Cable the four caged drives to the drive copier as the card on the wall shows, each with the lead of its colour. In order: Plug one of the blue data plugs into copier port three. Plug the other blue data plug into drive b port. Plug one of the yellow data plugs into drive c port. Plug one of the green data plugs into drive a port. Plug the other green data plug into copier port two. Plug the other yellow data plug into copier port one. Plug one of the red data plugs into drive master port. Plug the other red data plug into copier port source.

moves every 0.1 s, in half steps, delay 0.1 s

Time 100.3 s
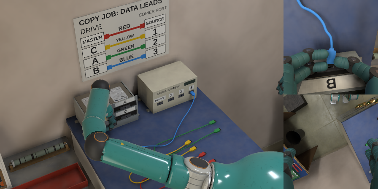C540 R629744550499600501400499496126t500425646i512574647m488574647e691722532 L447816580492599511404496471008t500513629i512488631m488488630e455759500

L507502483
L516500470498500499500
L517498468
L511498477
L506500490
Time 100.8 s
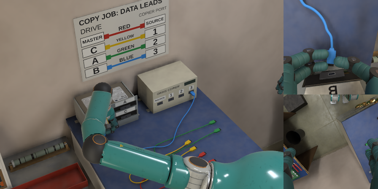C540 R629744551499600501400499496126t500425646i512574647m488574647e691722532 L450816576492599512404496471008t500514629i512488631m488488631e454757494

L502500497498500499500
hold
L500500500
L501500498
L505500491498498499500
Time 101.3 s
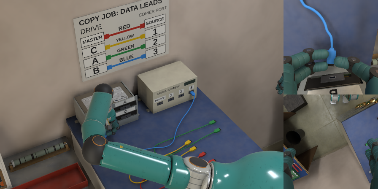C540 R629744551499600501400499496126t500425646i512574647m488574647e691722532 L450816574493599511404496471008t500514629i512488631m488488631e454756493

L510500483497494498500
L515500479492484493500
L514504480487474490500
L513520487486476489500
L510538492489482491500
